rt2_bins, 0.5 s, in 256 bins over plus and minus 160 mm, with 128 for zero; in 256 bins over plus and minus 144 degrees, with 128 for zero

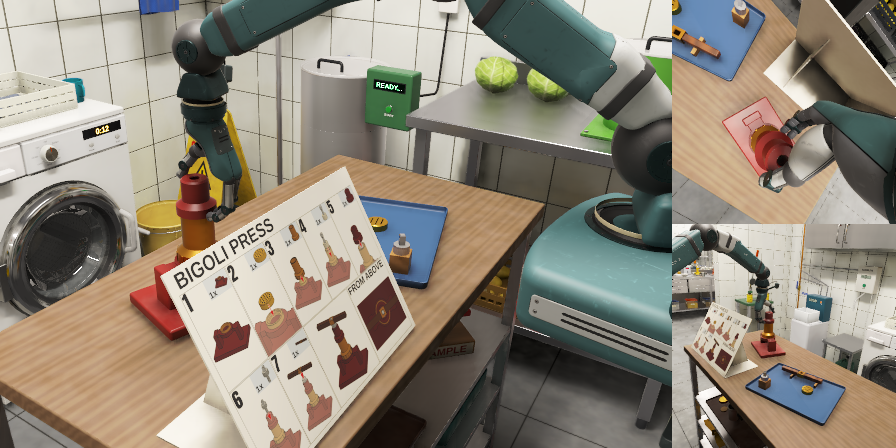R 664 213 210, 60 7 -80, -79 -9 -60, 69, tips 15 4 124, 21 88 125, 4 89 125. Base. Camera -86 809 617, 56 -70 -44, -78 -63 3

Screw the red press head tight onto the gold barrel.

0 130 134 129 129 128 78 123 128 138 128 128 123 128 128 126 128 128 128 128
